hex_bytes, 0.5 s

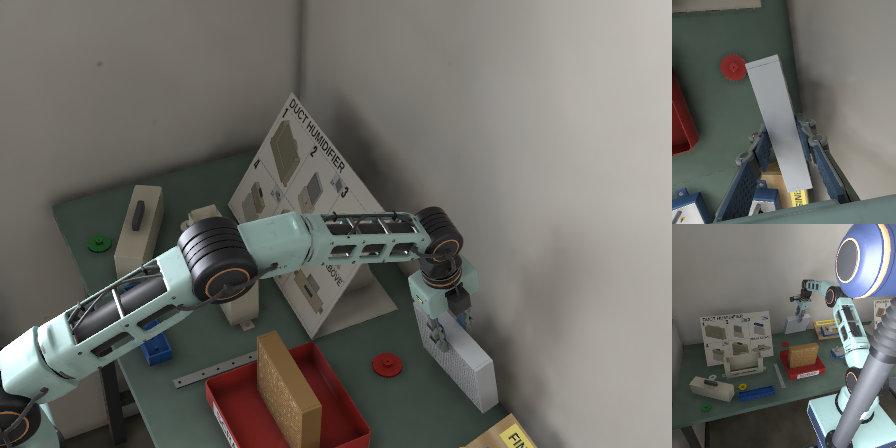R 262 1324 1135, 23 96 14, 81 -27 52, 35. Base. Camera 1507, 3 69 73, 100 -5 0

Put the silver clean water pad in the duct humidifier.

8F283C38F815810806D12800800800
